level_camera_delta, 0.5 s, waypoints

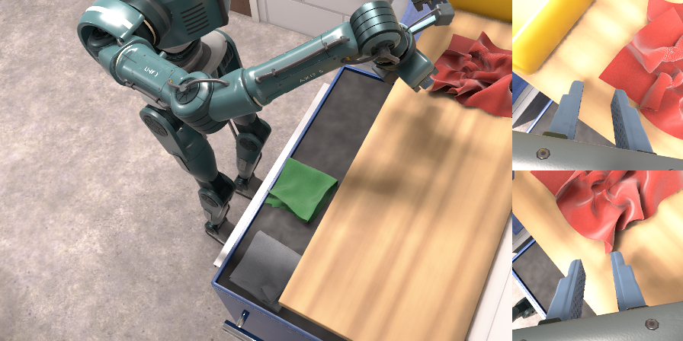R 207 694 579, 47 84 27, 50 0 -86, 27. L 276 691 727, 53 85 -5, -9 0 -100, 30. Base. Camera 1417, -10 86 50, 99 12 0

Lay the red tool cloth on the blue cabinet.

R522527501500504499500 L500500500 B500500500
